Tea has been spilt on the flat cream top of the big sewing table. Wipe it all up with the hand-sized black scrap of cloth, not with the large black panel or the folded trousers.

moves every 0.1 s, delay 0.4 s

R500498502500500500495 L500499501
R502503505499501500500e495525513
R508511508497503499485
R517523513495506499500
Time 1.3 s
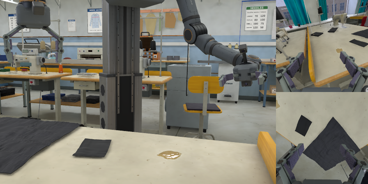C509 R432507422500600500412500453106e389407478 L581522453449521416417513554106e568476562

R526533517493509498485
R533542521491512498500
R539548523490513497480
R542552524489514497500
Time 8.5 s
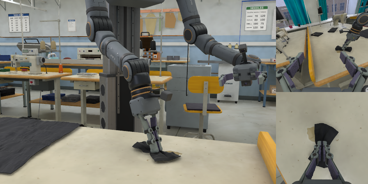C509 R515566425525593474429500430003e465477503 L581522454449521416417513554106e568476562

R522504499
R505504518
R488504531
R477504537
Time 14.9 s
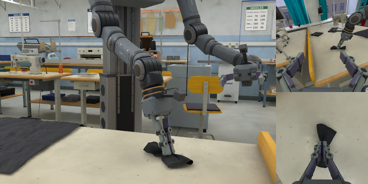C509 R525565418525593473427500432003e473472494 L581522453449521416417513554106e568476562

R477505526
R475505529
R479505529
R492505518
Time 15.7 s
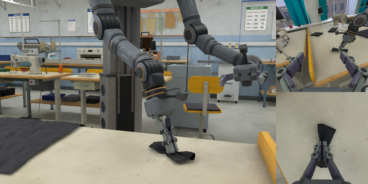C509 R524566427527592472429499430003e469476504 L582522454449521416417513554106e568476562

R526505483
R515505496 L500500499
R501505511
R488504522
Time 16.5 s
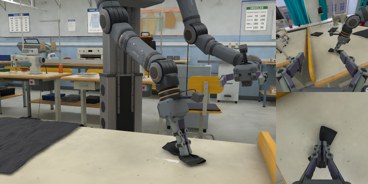C509 R533566423526592472429499430003e477472496 L582522453449521416417513554106e568476562

R456489511502509501500
R446484504502514501500
R438482500502517501500
R434486500502518501500
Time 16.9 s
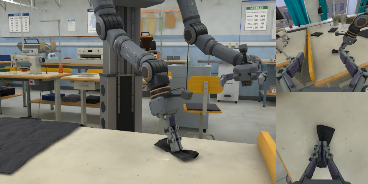C509 R525566431526593473428500430003e470476507 L581522454449520416417513554106e568476562

R434491500502518501500
R440495499501517501500
R449498499501514501500 L499499501
R466499500
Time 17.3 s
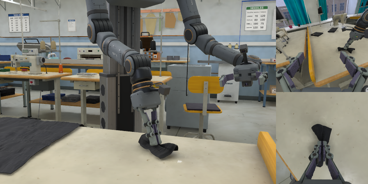C509 R508561432521593471418501443003e459479515 L581522453449521416417513554106e568476562

R482499500500505501500
R494499501
hold
hold
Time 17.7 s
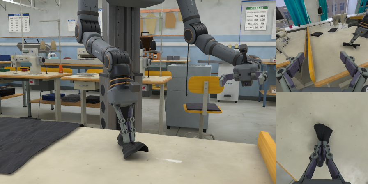C509 R491560431515594469410501457003e447479517 L581522453449521416417513554106e568476562

hold
hold
R512501501500495499500
R526502501500490499500
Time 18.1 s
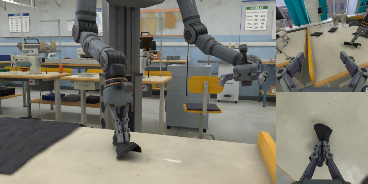C509 R489560431514594469409500458003e446479517 L581522453449521416417513554106e568476562

R545505500499483499500
R557506501499479499500
R563508501498476499500
R563509501498476499500
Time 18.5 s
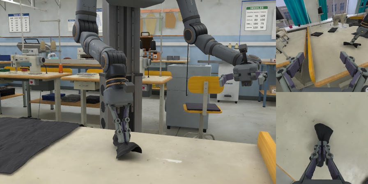C509 R492561431516594470411500455003e448479517 L581522453449521416417513554106e568476562

R555510502498478499500
R547510501499481499500 L499499501
R538508495499487499500
R533506487
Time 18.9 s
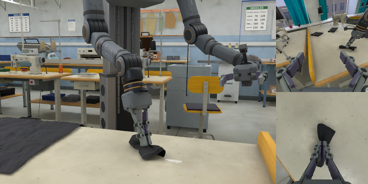C509 R511563431523593473424500435003e461479512 L581522453449521416417513554106e568476562

R530505483
R528505483
R514505495
R497504508
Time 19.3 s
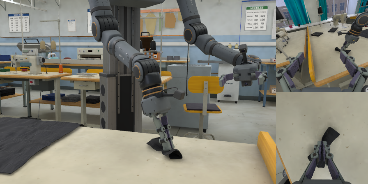C509 R525566430528593476436499423003e470476504 L581522454449521416417513554106e568476562

R481504520
R472503525501501500500
R461497521502506501500
R453489513502511501500
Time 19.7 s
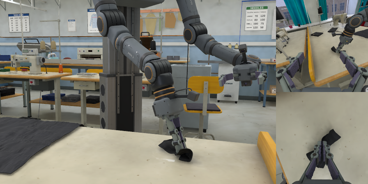C509 R531566426529593476437499422003e474473499 L582522453449521416417513554106e568476562

R445484504502517501500
R439483499502520501500 L499499500
R435487498502521501500
R435491498501521501500
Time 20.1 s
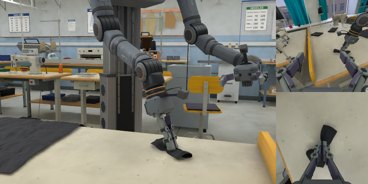C509 R521565432528593475434500425003e467478509 L582522454449520416417513554106e568476562

R441495498501519501500
R450498499501516501500
R467499499501511501500
hold
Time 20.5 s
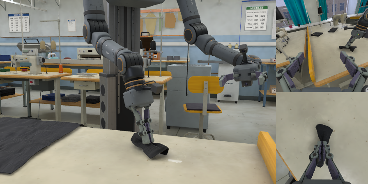C509 R502560432521594472419501441003e454479516 L581522453449521416417513554106e568476562

R493499500
hold
R499499501
hold
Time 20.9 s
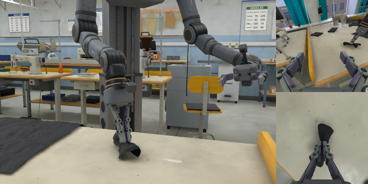C509 R490560431517594470412501453003e446479517 L581522453449521416417513554106e568476562

hold
R494499502500504500500
R486500504500508500500
R476500506501513500500
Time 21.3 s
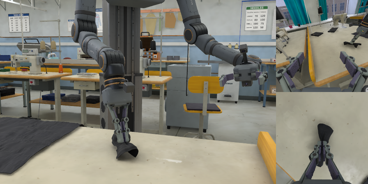C509 R489560431516594470411500454003e446479517 L581522453449521416417513554106e568476562

R469501508501517500500
R463503509501521501500
R461505510501523501500
R464507509502521501500
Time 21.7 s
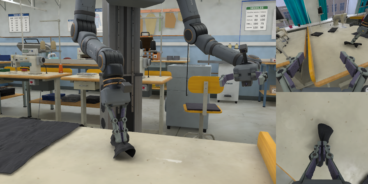C509 R486560432514594470408501460003e443479518 L582522453449521416417513554106e568476562

R469509507501518501500
R477509506501512501500
R484508504
R491505503
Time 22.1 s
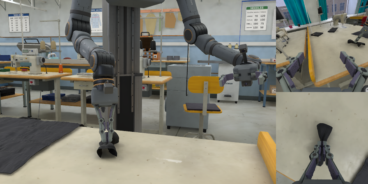C509 R474562435506595469402501482003e437478521 L581522453449521416417513554106e568476562

R495503503
hold
hold
hold
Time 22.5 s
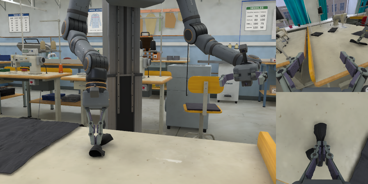C509 R468564436502595469400500492003e434477521 L581522453449521416417513554106e568476562

hold
hold
hold
hold
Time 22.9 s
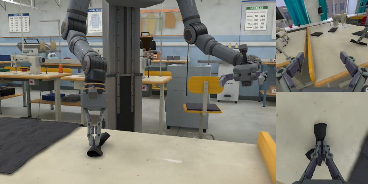C509 R468565436502595469400500492003e434477521 L581522453449521416417513554106e568476562

R501500500
hold
hold
hold
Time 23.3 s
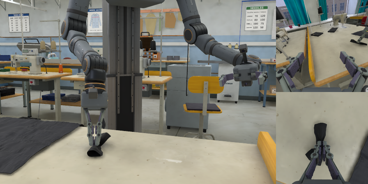C509 R468565436502595469400500492003e434477521 L581522453449521416417513554106e568476562

hold
R499499501500500500532
hold
hold
